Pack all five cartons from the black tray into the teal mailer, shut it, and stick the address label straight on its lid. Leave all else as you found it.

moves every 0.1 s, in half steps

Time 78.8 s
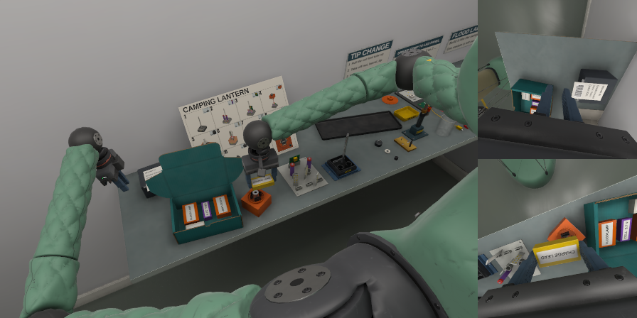C545 R500700414501600500403501477077e623623447 L387687412517599504479500598020e394653285

R385508441e366528481
R384512445500502502500e368524475
R380514447
R393520454
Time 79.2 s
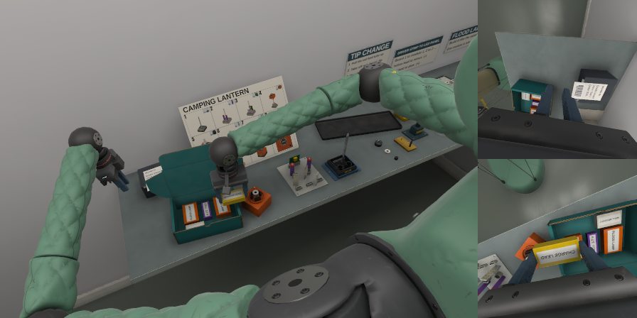C545 R478703404501600500402501479077e596627442 L387687412517599504479500598020e394654285

R417530467
R441536478e429528469
R468536488
R489522495
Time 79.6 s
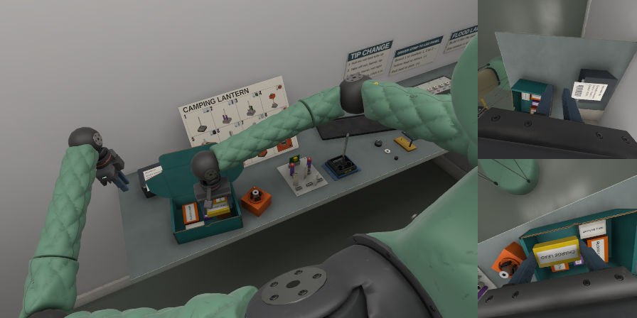C545 R463711398501600500402501479077e582632437 L387687412517598504479500598020e394654285

R500510500
hold
hold
R502496498
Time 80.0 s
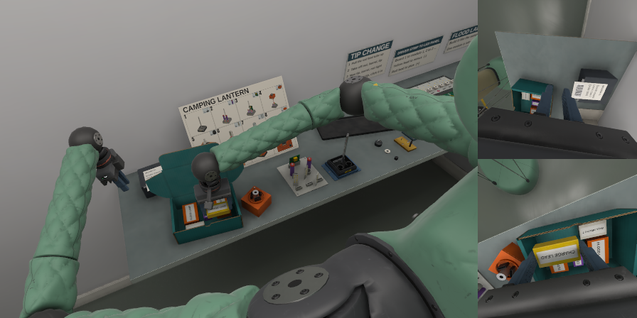C545 R463712398500600500402500479077e582633436 L388687412517599504479500598020e394654285

hold
hold
R504498499
R506498499
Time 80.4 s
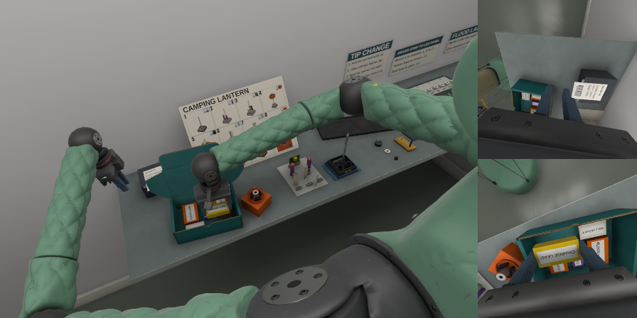C545 R463712398500600500402500479077e582633436 L387687412517598504479500598020e394654285

hold
R504496499
hold
R502498500
R502518498
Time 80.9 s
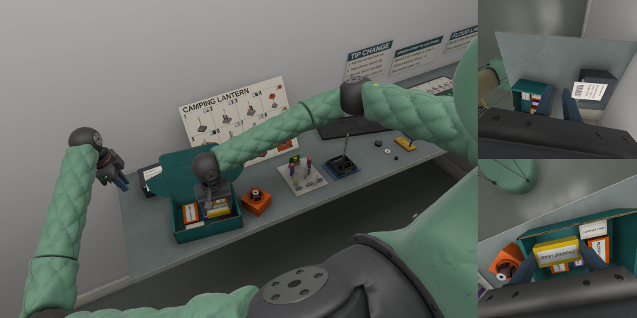C545 R463713399500600500402500479077e582633436 L387687412517598504479500598020e394654285

R502542498
R504562497e485536482
R504568499e485536482
R502558500
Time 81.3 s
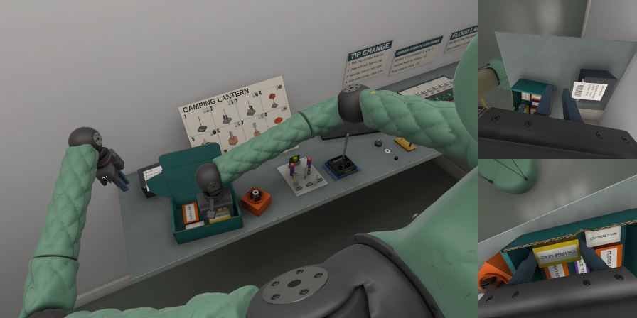C545 R463726398501600500402500479077e581639434 L387687412517598504479500598020e394654285

R504546497
R502532498
R502524498
R502512500
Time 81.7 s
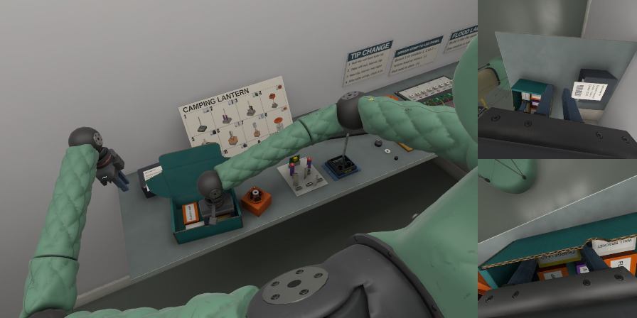C545 R463733398500600500402500479077e581644432 L387687412517599504479500598020e394654285

R504502499
hold
hold
R502496500
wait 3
R504496497500500500506
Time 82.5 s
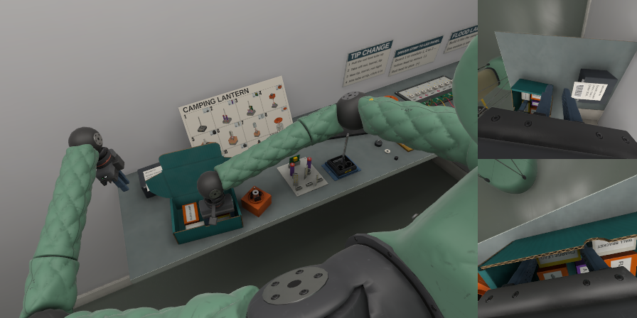C545 R463733398500600500402500479077e581644432 L387687412517598504479500598020e394654285

hold
hold
R502498500
hold
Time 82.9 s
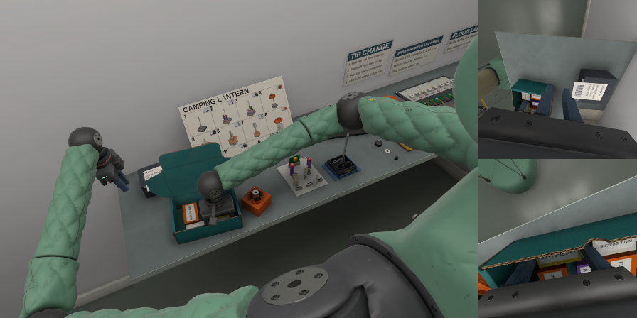C545 R463733398501600500402500479083e581644432 L387687412517598504479500598020e394654285

R502482500
R504458499
R504428499
R502404498500498500500e496454515
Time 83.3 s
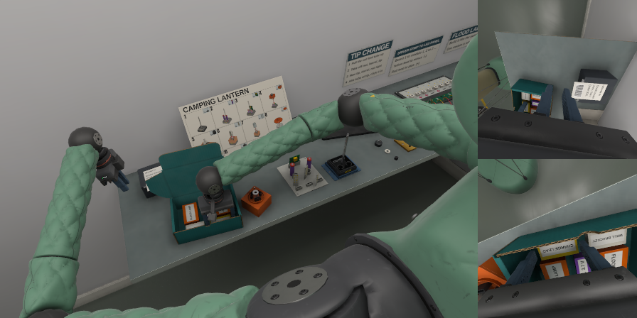C545 R463725399500600500402500479083e582641434 L387687412517598504479500598020e394654285

R497388496500490500500e488440516
R491384495500478500500e481438513
R487388494500466500500e477442507
R483388494500458500500e474438505
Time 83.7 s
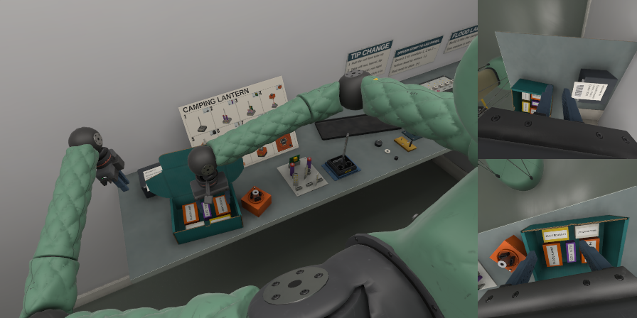C545 R461702398500600500407500464083e580627437 L387687412517598504479500598020e394654285

R483386496500454500500
R483388494500452500500
R483388494500452500500
R483388494500454500500e471442496
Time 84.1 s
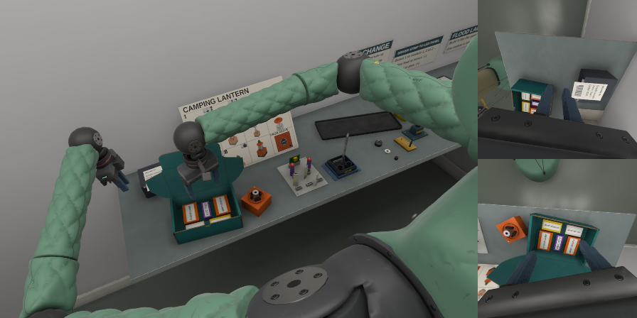C545 R458682397500600500421500438083e577614439 L387687412517598504479500598020e394654285

R482388500500452500500e469438494
R477394511500448500500e469440492
R470412534500444500500
R462438564500442500500
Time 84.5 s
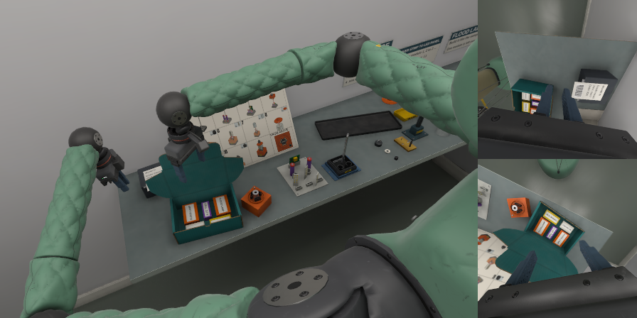C545 R451658400500600500453500411083e573600438 L388687412517598504479500598020e394654285

R461468588500446500500 L514498502
R461490600500448500500 L533504506
R461500604500450500500e465502482 L547508508
R463504602502452500500e455504478 L551508507502500500500
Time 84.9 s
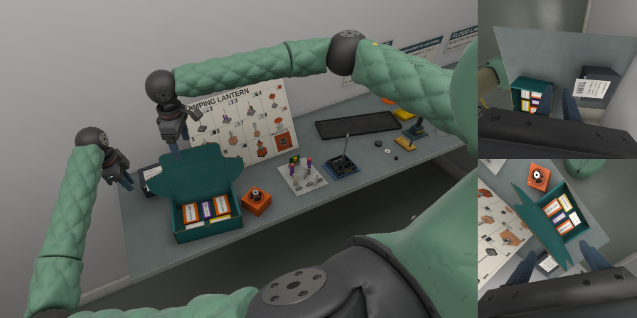C545 R442655420501600499490499401083e569598436 L392688413517599504479500598020e395656286

R463506598502456502500e454506476 L551506505
R465510589502460502500e448514473 L545504504
R476524566502468502500e456522476 L541502505
R488544534502482502500e467534480 L537498507
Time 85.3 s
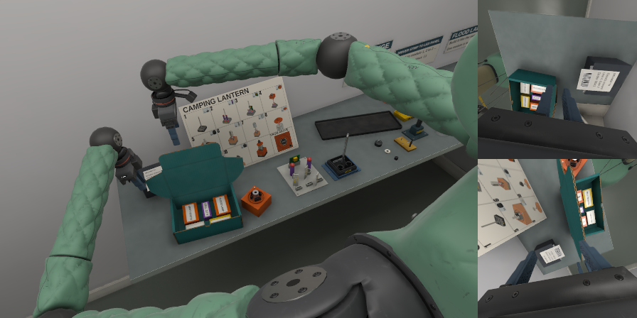C545 R435657438500600500519500402083e563599433 L402690414517598504479499598020e397658287

R499552508e472540484 L535498505
R502544500500498500500e474534483 L533496506
R504524497 L525496503
L514498500
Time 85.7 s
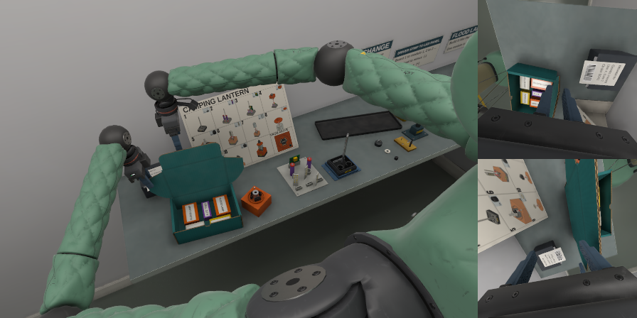C545 R434666440500600500522500402083e562604433 L407690416517598504479499598020e398660288

L504494499500498500500
R504496497 L502496498
hold
hold
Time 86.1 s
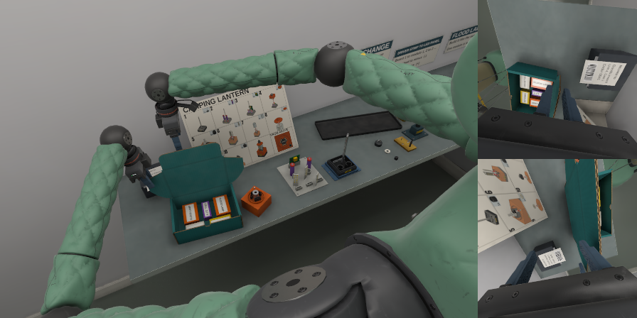C545 R434667440500600500522500402083e562604433 L408691416517598504478499598020e398660288

hold
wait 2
L502496500500500500496
hold
L504496497500500500496
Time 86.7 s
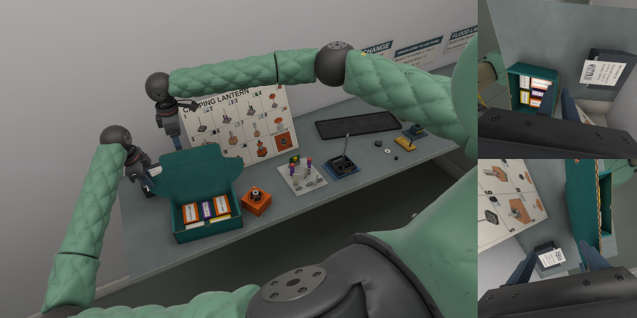C545 R434667440500600500522500402083e562604433 L408691416517598504478499598016e398660289

hold
L504496497500500502497
hold
L502496500500500500497
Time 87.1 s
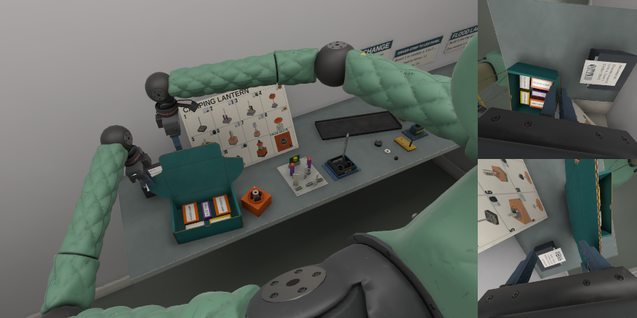C545 R434667440500600500522500402083e562604433 L408691416516599504478499598002e398660288

hold
R505496495 L502496500500500500497
R509492479
R513490462 L504496497
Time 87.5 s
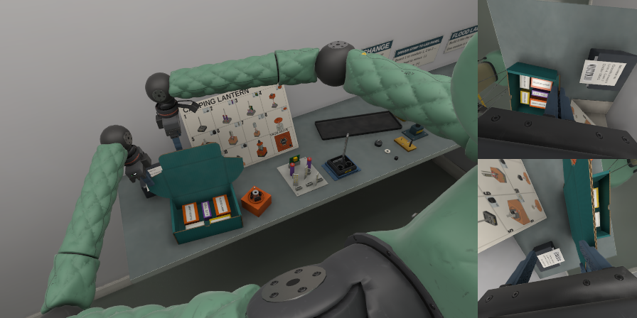C545 R435667438500600500522500402083e563604433 L408691416517598504478500598002e398660289

R515494450 L504496497500500500506
R515504446
R515514446e491518493
R514526450e487520492
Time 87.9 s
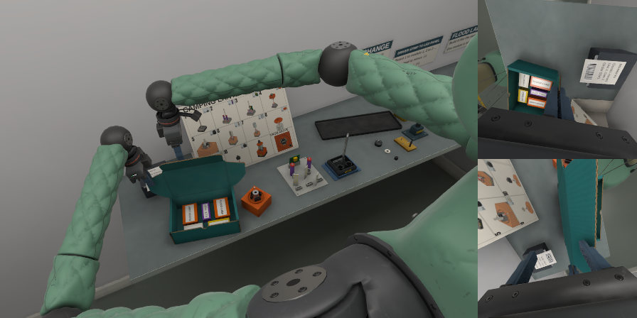C545 R437668427500600500521500402082e565605434 L408691416517598505479498598002e398660288

R513540458500500500500
R512548468
R510554481
R509554489
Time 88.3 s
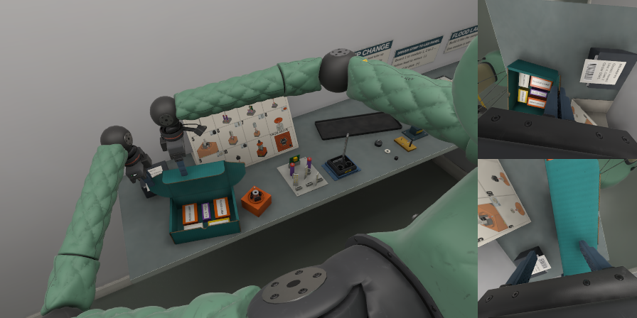C545 R438676421499600500521500402082e565610434 L408691416517598505479498598002e398660288

R507546495
R504532501
R504520501
hold
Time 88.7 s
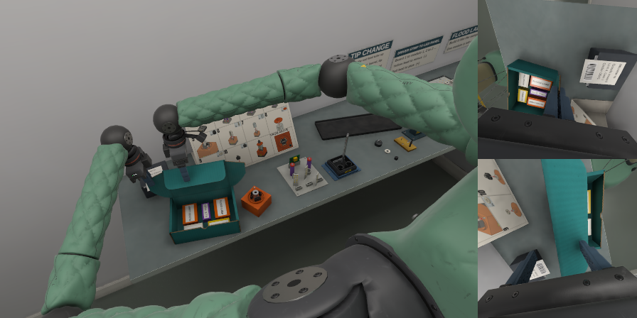C545 R439683421500600500521500402083e565614433 L408691416517598505479499598002e398660288

hold
hold
R508480501502504500495e489492495 L502496498500500500540
R514460502502510500500e498482500 L502496498500500500540
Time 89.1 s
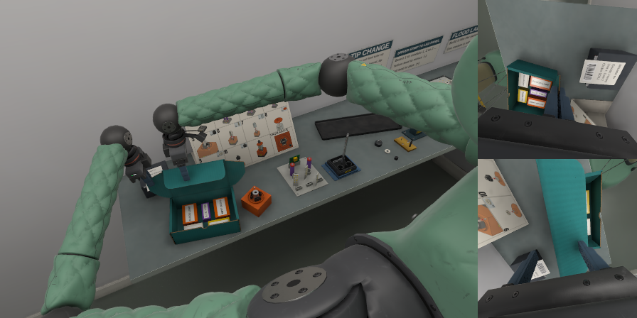C545 R439681421500600500520500402078e565613433 L408691416517598505479498598002e398660288

R523446505500512502500e509480507 L502496498498500500540
R536442509500510502500e518480512 L500496498498500500540
R555438521e535474520 L486496500498504500540
R571440531504498501500 L468496500500508500540
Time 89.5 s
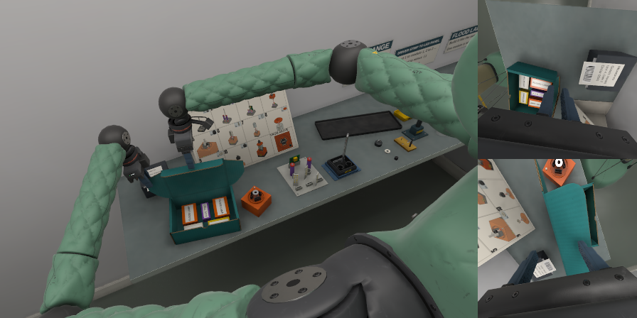C545 R448669424499600500514501401078e573606438 L405691416517598504480500598025e398659289

R582454542515486504500 L456496502502512500540
R587470547523476509500 L454496504504514501540
R587484551530470510500e589478529 L468494516515520504536
R585492551532468512500e590480524 L488494528525526507500
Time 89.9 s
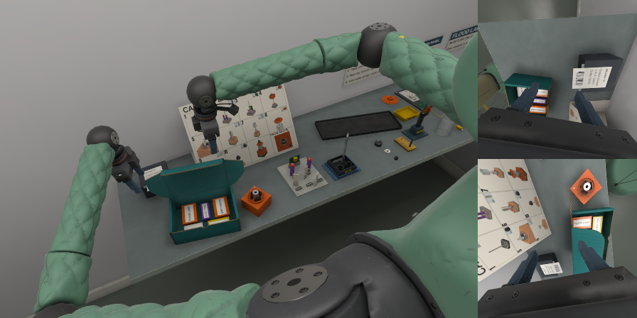C545 R463665433493599515528516405078e593600445 L397690418517598507490495599070e397657289

R583494549532466512500e593482520 L500494532531528508500e505510509
R581498548532466512500e595490518 L506494533533528508500e505510505
R574514541530468512500e588504512 L506492533533528508500e508516499
R563536532526474511500 L506492533534528510500
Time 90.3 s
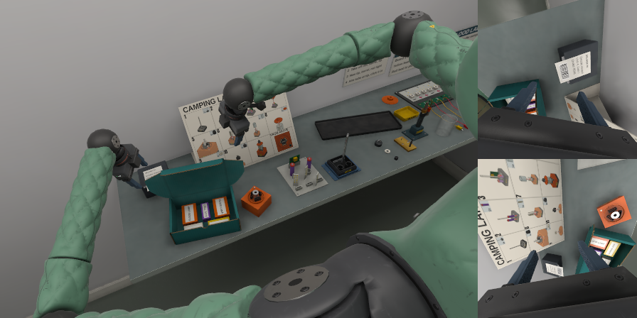C545 R481667444476591535548542423078e615596449 L398689426515595528514470594078e397658286

R539560517517484506500 L510494533531526508500
R514574502506492501500 L514494530527522506500
R499580494502498500500 L522494525521516503500
R497570492e481544496 L531494518514510502500
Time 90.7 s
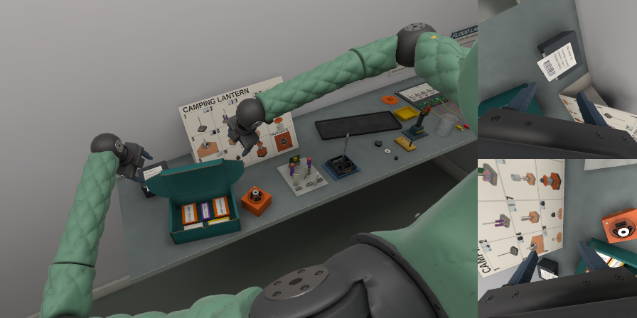C545 R483682445473588538551547428078e620604449 L401689432516589542529455584078e398661284

R501552492 L534492510508506501500
R505532493 L531492504
R505514495 L520492501
R504502497 L510496501
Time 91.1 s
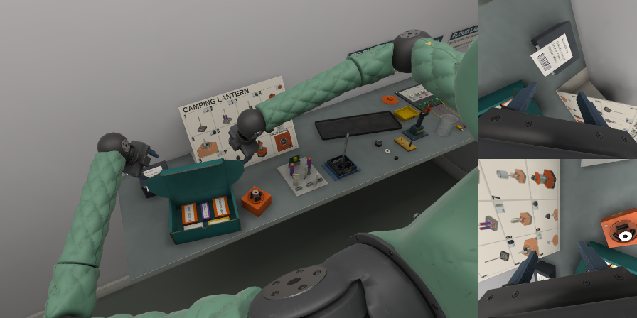C545 R484689444473588538551547428078e619609449 L406688434517588544531453583078e399662284

hold
L502498498
hold
hold
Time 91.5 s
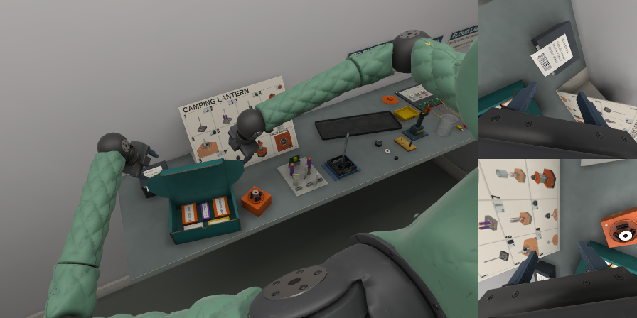C545 R483689444473588538551547428078e619609449 L405689434517588544531453583078e399663284

hold
L504494497
hold
hold
hold
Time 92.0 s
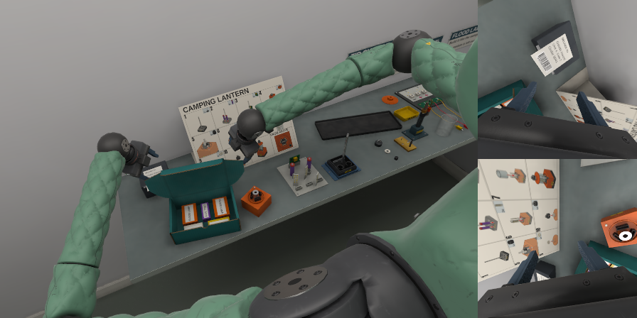C545 R483689444473588538551547428078e619609449 L405688434517588544531453583078e399662284

R500498486 L502496486500496500500
R501496474500502500500 L500496470500492500500
R506496471500512502500 L497496464500486502500
R513496474500524502500 L498496466500478502500
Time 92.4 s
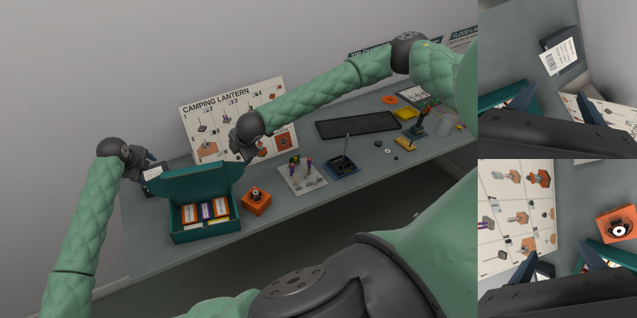C545 R484689440475588540547547425078e617610449 L405688428513588545524453585078e398662279

R517498476500532500500 L498496470500470500500
R513498474500536500500e463514495 L498498470500464500500
R506498473500534500500 L502496471500462500500
R498496470500530500500 L512498472500464498500
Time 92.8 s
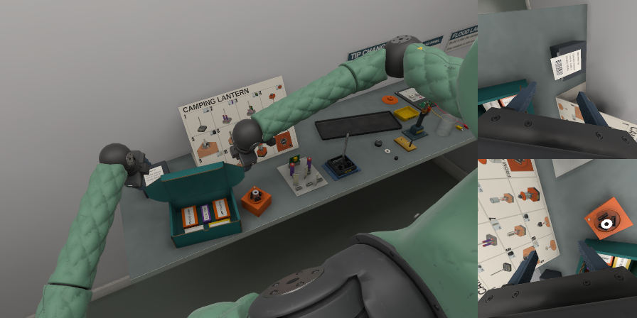C545 R486689435485588544529547417078e613612448 L403688422501588547504453588078e397661272

R490496469500520502500 L521498473500470498500
R482498470500510502500 L527498474500480498500
R478500475500500502500 L534498479500492500500
R473500475500492502500 L538498483500504500500
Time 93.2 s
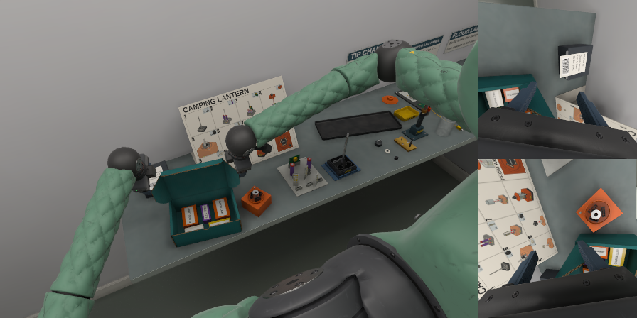C545 R483689429487588545525547415078e607614447 L409688417496588546495453588078e397662268

R469500476500482502500 L543500486500516500500
R467500478500472500500 L545500490500526498500
R469498482500466500500e479494497 L545498492500534498500
R472498484500466502500e486494498 L542498494502536500500
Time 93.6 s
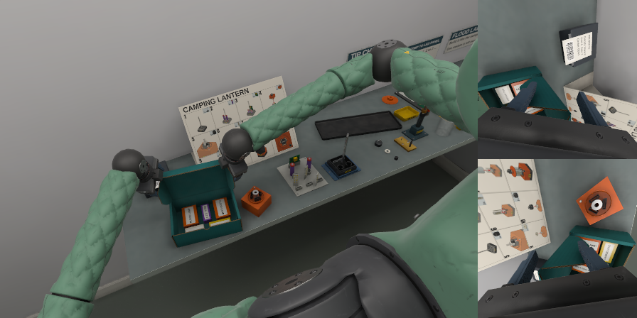C545 R475689425478588541542547422078e603613446 L417689415507589546512453588078e397661266

R476498485500468502500e488496498 L536498495502534500500
R480498488500472502500 L532500496500530500500
R485496492500480500500 L524498497500522500500
R491498495500488500500 L516498498500514500500
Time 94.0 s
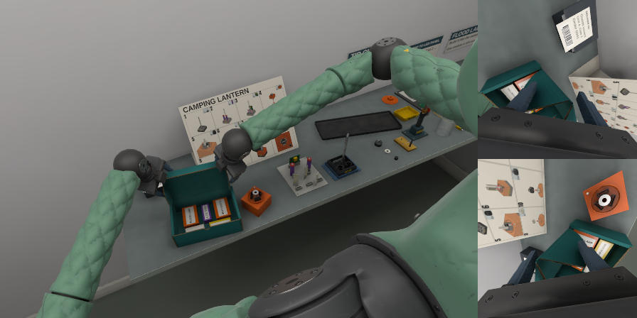C545 R471689423471588537555547431078e602611446 L422689415515588544529453583078e396660266

R496496497500492502500 L510498499
L506498499500502498500
hold
L502498500500500500500
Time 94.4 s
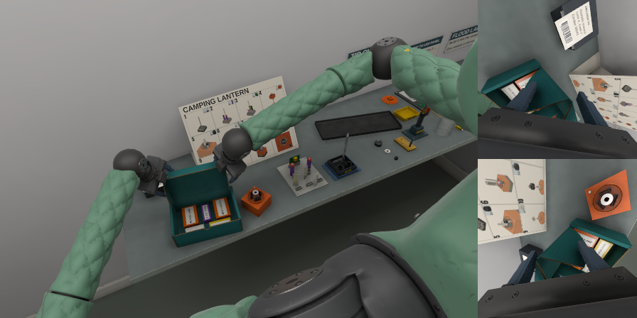C545 R471689423470588536557547432078e603611446 L423689415517588544531453583078e396660267

hold
hold
R502498498500502500477 L504498499500498500477
hold
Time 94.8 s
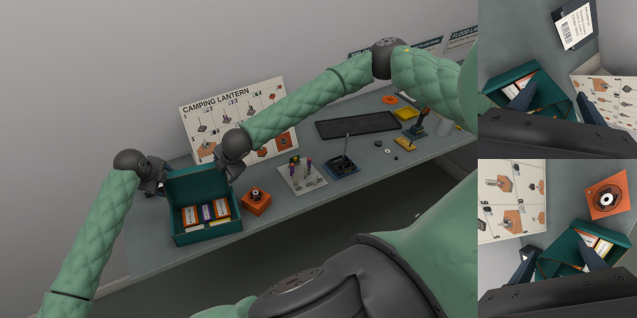C545 R471689423470588536556547432075e602611446 L422689415516589544531454583072e396659267

hold
hold
R504498499500500500497 L504494499
hold
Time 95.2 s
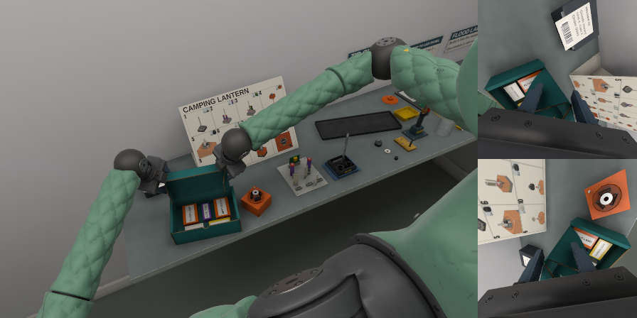C545 R471689423470588536556547432053e602611446 L422690415516589544531454583055e396660267

hold
R503500496500498502500 L503496496500498500500
R505504491500494502500 L503500490500494500500
R506510481 L505506479
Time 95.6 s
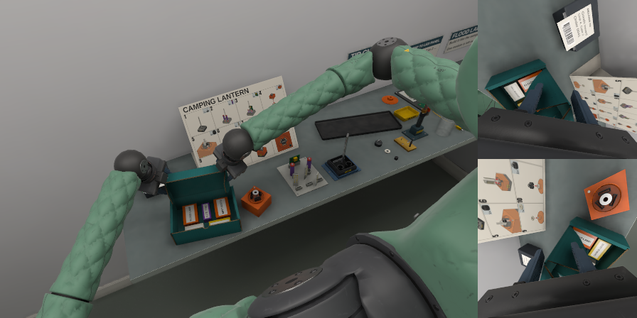C545 R471690422469588535558547433053e603611447 L422690414515589544529454584055e396659266

R508516473500496500500 L508512469500496500500
R507522465500498500503 L509520462
R507528463 L509526460
R507532465 L509530464
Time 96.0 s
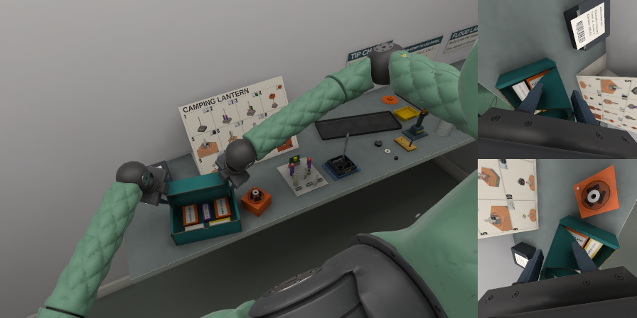C545 R472695415469588535558547434056e602615446 L424695406514589544528454584055e396658258

R508536471 L512534468e507512477
R507538475e483526492 L510538472e510516481
R507542477 L509542475
R506536481 L505538479
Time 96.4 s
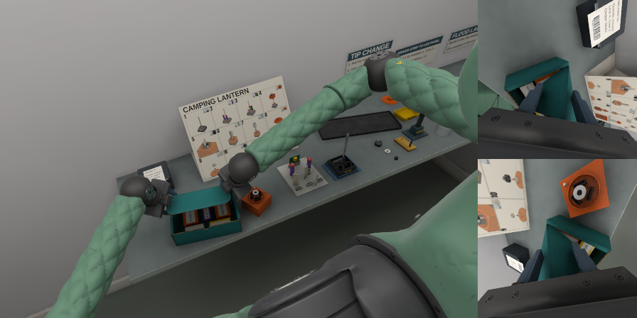C545 R473704410469588535558547434056e600620445 L425703401514588544528453584055e396658252

R506532485 L506534485500500500500
R505520491 L505522491
hold
hold
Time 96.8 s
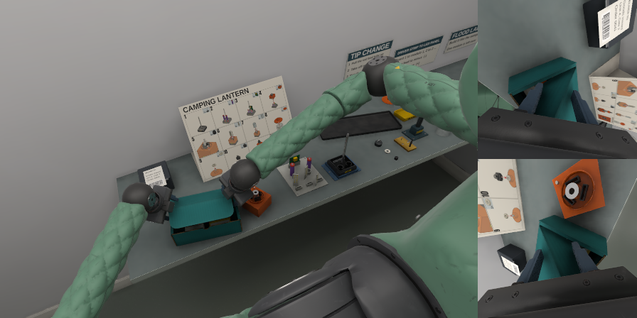C545 R474707409469588535558547434056e600623444 L425707399515588545528453584055e397659250

hold
R506506497504502503505 L493480491498498500505
R507512493509502505500 L483460482500494500500
R509514489509502507500 L487440463500486500500
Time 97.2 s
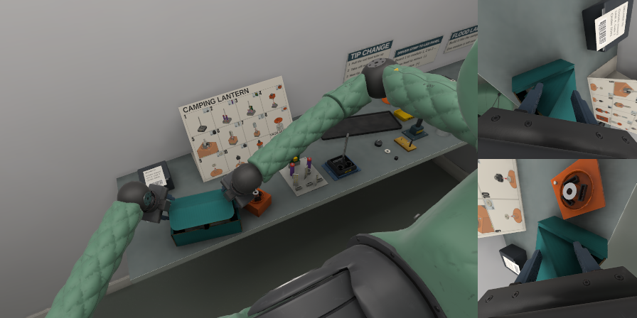C545 R474709408467586539557551435062e600625444 L423702397513588545525453585055e396656248

R509512489507502507500 L499430448500480500500
R509508491 L506422441500476500500
L515428444500474500500
L537448461500472500500
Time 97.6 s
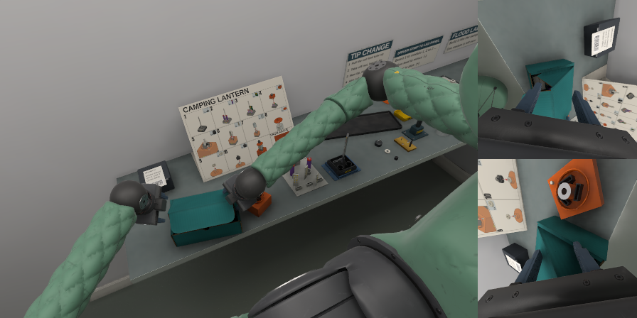C545 R475710407464584541554554436061e600627443 L424688385505588547510453588060e392642238

L564474481500472500500
L583494501500472500500e521576540
L590504510498474500500e529598555
L591512514498476500500e537602564
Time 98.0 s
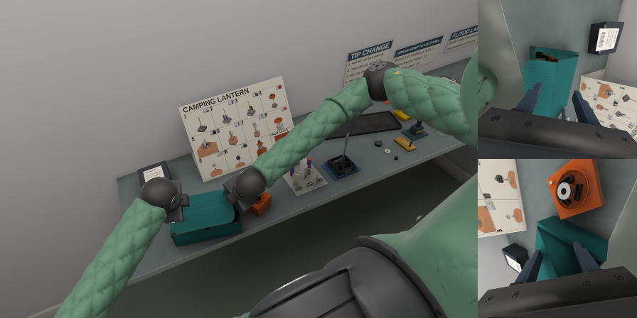C545 R475710407464584541554554436061e600627443 L441687386496588547492453588060e395653243

L580514512500478500500e536588558
L555524505500486500500
L530534500500494500500
L510540503
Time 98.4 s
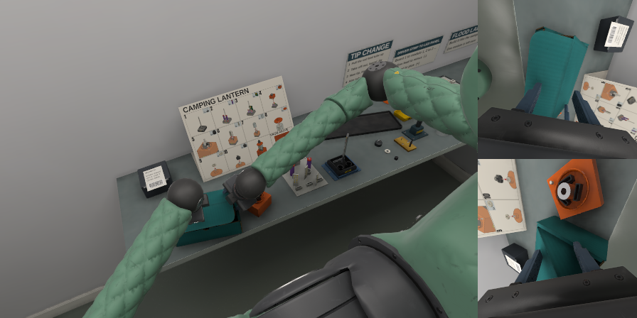C545 R475710407465584541554554436061e600627443 L451693387492588546484453587060e401666250

L503542508
L498536518
L498532529
L497524535
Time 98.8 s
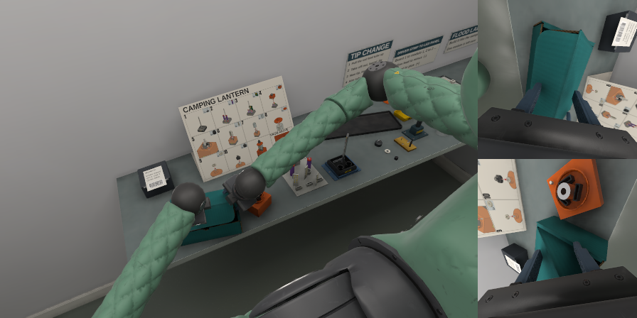C545 R475710407465584541555554436060e600627443 L450701392492589546484454587061e403670252

L497516535
R502506502495502495500 L497512523
R502508502491502491500 L499514508
R500510502486500486500e484492498 L502514500
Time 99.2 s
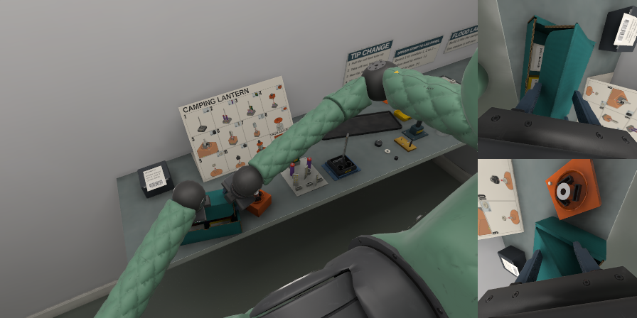C545 R475710407469588537556548433060e599627443 L449705395492589545484454587061e405673256

R500512502482498484500e484492498 L504514497
R500512502482500484500e481496496 L503512496
R502512502484500486500 L503514496
R502510500489500489500 L503510496
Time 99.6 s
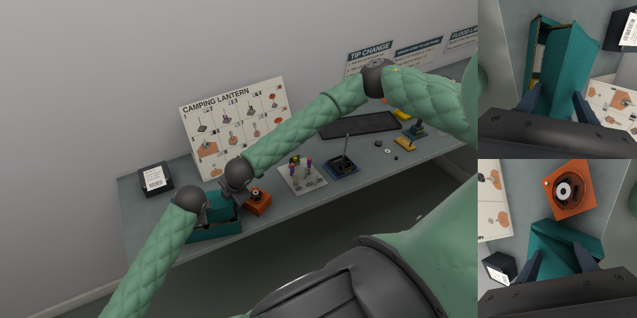C545 R474712408478594526561534428061e597625443 L449708395492589546485454587061e405674254

R504510499493500493500 L503508496
R504508499496500497500 L504504497
hold
hold
hold
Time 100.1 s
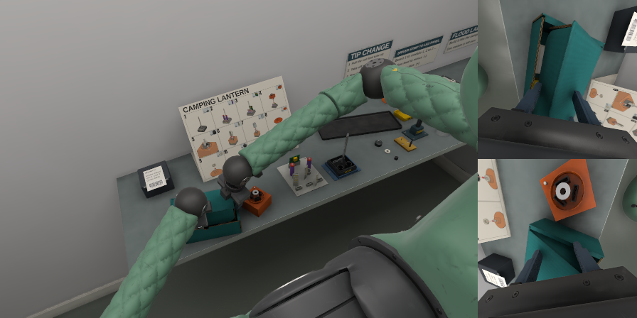C545 R474712408479595524561531427061e597625443 L449709394492589546485454587061e406674253

R505504495493500491504 L503486494500498500505
R507502491484502486500 L500474488
R508500485477504481500 L488460487
R510498483475504477500 L474448489
